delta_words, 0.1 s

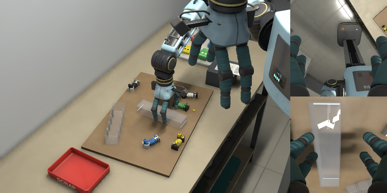R 77 972 1155, 6 100 -4, -50 0 -87, 75, tips 19 -45 131, 19 46 131, -19 45 131, -19 -45 131. L 127 406 579, 0 100 0, -32 0 95, 112, tips 19 66 131, 19 -66 131, -19 -66 131, -19 66 131. Base. Camera 1040, 0 61 79, 100 0 0

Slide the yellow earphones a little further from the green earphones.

R right 26 up 4 near 61 tipnear 4 tipright 7 open 1i500500500m500500501r500500500 L left 1 B500500500
